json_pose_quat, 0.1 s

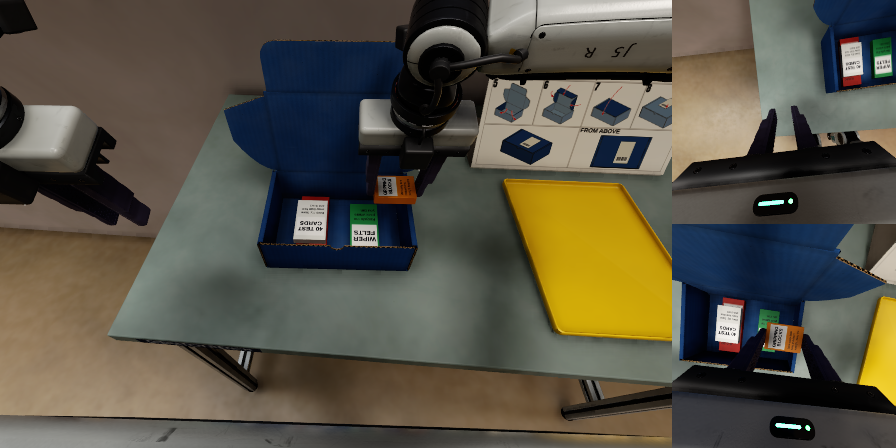R 486 -82 132, 25 -1 -97, -1 -100 1, 66. L 374 273 192, 26 0 -97, 0 -100 0, 28. Base. Head 2 54. Camera 143 2 496, 59 2 -81, 3 -100 0
{"right": {"position": [0.486, -0.082, 0.132], "rotation": [0.004, 0.992, -0.003, 0.126], "gripper": 0.066}, "left": {"position": [0.374, 0.273, 0.192], "rotation": [0.001, -0.991, -0.002, -0.131], "gripper": 0.028}, "base": [0.000, 0.000, 0.000], "head": [0.028, 0.940]}

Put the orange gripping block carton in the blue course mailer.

{"right": {"position": [0.486, -0.040, 0.124], "rotation": [0.001, 0.992, -0.002, 0.129], "gripper": 0.056}, "left": {"rotation": [0.000, -0.991, -0.002, -0.131]}, "head": [0.029, 0.937]}
